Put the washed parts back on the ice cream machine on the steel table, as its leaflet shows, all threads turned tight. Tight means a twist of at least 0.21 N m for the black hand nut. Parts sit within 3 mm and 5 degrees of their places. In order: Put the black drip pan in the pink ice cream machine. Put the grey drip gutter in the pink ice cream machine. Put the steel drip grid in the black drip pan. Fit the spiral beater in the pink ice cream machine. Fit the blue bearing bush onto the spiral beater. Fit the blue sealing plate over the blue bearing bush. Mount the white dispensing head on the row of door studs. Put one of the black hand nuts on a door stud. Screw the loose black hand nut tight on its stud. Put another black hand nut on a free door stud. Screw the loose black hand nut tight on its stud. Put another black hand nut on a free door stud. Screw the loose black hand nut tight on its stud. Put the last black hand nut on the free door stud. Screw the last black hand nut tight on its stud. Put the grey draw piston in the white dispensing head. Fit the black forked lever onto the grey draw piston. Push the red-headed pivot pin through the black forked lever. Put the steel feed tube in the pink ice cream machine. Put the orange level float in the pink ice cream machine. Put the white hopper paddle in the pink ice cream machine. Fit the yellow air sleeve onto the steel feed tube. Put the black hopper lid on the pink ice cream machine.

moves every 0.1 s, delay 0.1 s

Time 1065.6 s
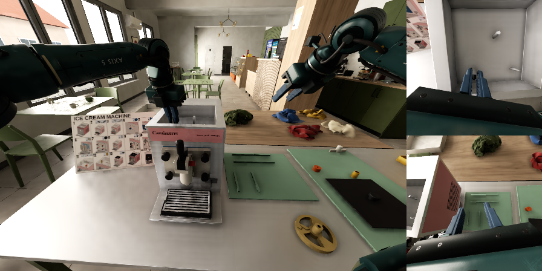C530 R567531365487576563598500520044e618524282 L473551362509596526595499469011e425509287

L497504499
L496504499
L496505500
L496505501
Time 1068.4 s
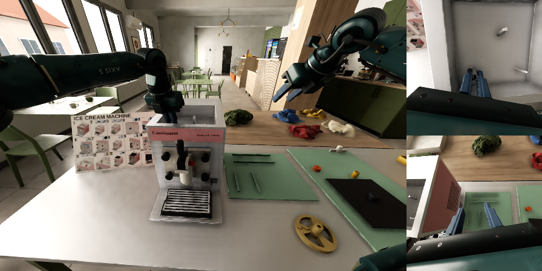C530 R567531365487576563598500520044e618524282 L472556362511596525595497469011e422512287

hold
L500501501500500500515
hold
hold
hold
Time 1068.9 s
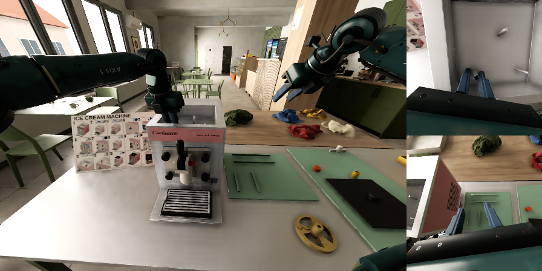C530 R567531365487576563598500520044e619524281 L472556362511596525595497469026e422512287

hold
hold
hold
hold
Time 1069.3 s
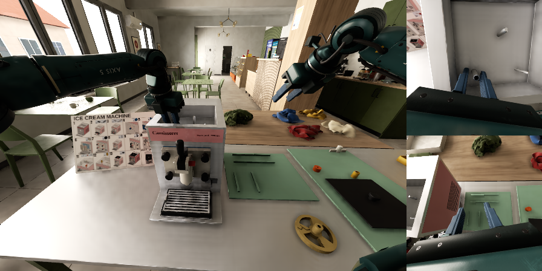C530 R567531365487576563598500520044e619524281 L472556362511596525595497469026e422512287

L500489500
L500477500
L500473499
L498474498
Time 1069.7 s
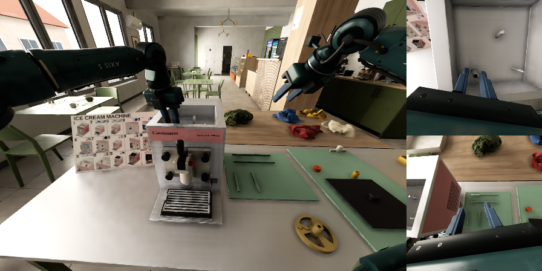C530 R567531365487576563598500520044e619524281 L472550362511596525595497469026e425509287

L487478495502498500500
L475483491504496500504
L460489485505493500500
L449492481506491500500
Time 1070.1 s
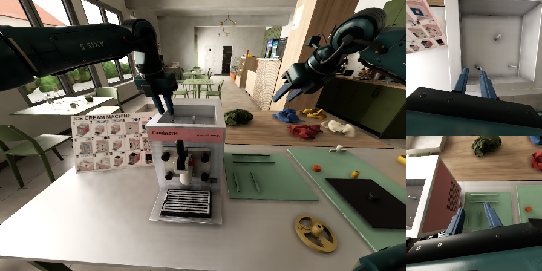C530 R567531365487576563598500520044e618524281 L462540358509595531597499475030e414505280

L446494480507491500500
L446494479507491500505
L446494479507491500500e458500462
L445494479507491500500e462502460
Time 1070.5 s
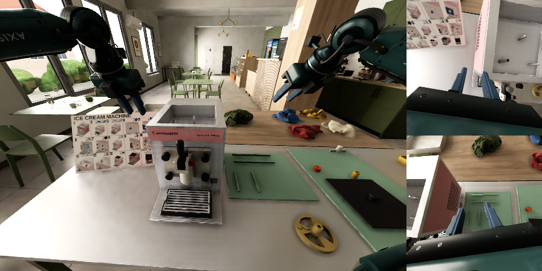C530 R567531365487576563598500520044e619524281 L438537349504590543599500489035e393504265

L446494479507492501500
L446494480507492501504
L446495480507491500500
L446494479507491500503
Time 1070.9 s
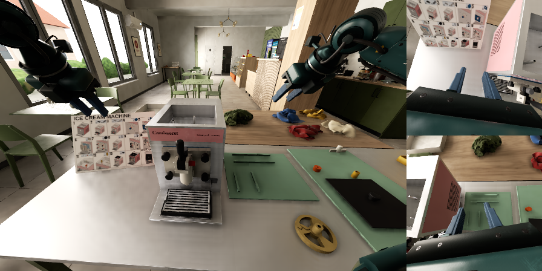C530 R567531365487576563598500520044e619524281 L413535340498585553600501502039e379509247

L446493479507491500500
L447494480507491500500e482517465
L446494480507491500500e485518465
L450494481506492500500
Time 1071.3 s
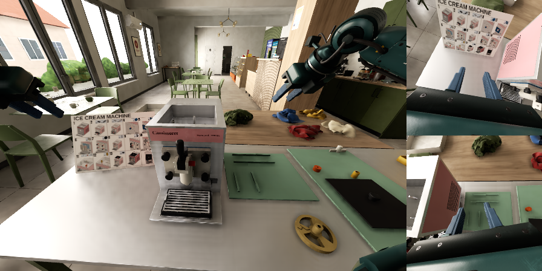C530 R567531365487576563598500520044e619524281 L389532331490578561599500516042e370518231

L468497487504494501500
L490499496501498501503
hold
hold
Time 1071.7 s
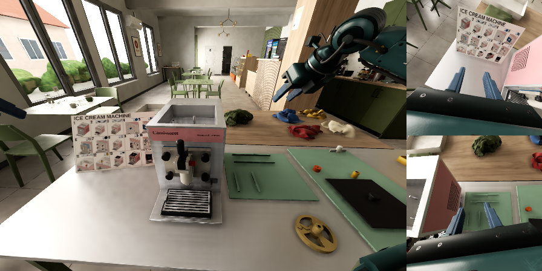C530 R567531365487576563598500520044e619524281 L381531327487576564598500520045e368521227

hold
hold
hold
R515519504497502500500
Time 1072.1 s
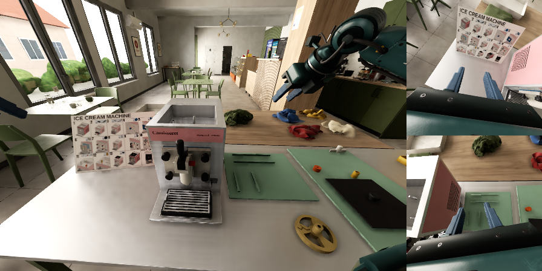C530 R567531365487576563598500520044e618524281 L381531327487576563598500520045e368521227

R529538507493504499503
R535545509492505499500
R535545509492505500504
R534544508492505500500
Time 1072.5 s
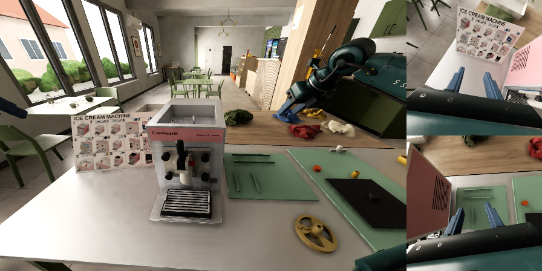C530 R582552369492584554599502513048e622531279 L381531327487576563598500520045e368521227

R535545508492505499500
R535544508492505499500
R535544508492505499503e500503501
R534544508492505499500e498502505
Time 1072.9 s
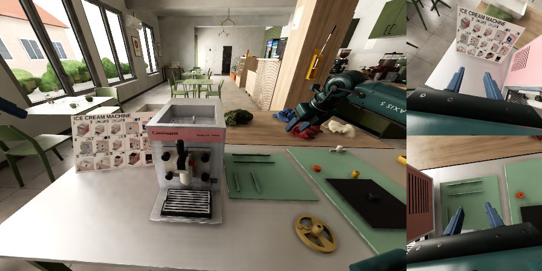C530 R598572373496590543600502505051e622535279 L381531327487576563598500520045e368521227

R534543508492505499500
R534544508492505499500
R534544509492505500503
R534543508492505499500
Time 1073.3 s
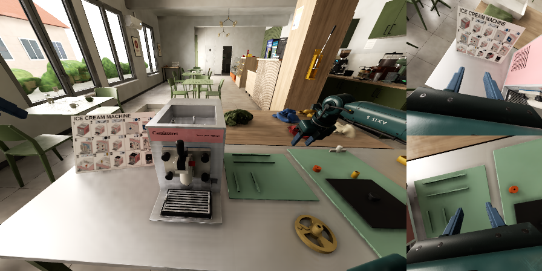C530 R611589376499594533600502498054e620537284 L381531327487576563598500520045e368521227

R532540507493504499500
R519525505496502499500
hold
R500499500
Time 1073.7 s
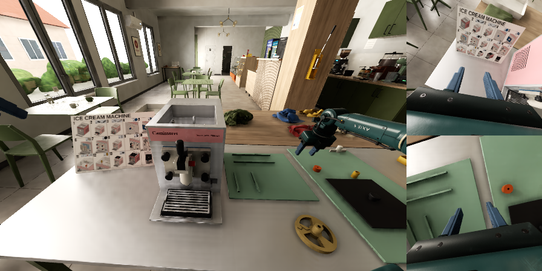C530 R620600378501597526600500494054e616539289 L381531327487576563598500520045e368521227

hold
hold
hold
B500498500
B498493500
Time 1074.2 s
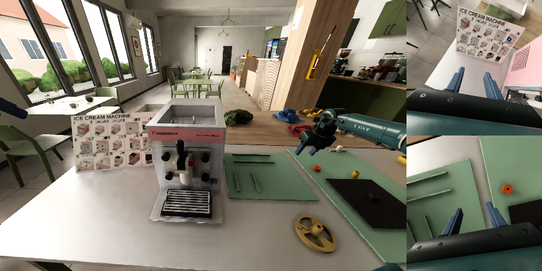C530 R620600378502596526600500494054e617539289 L381531327487576563598500520045e369521227

B496486500
B494479500
B492473501
B491470501
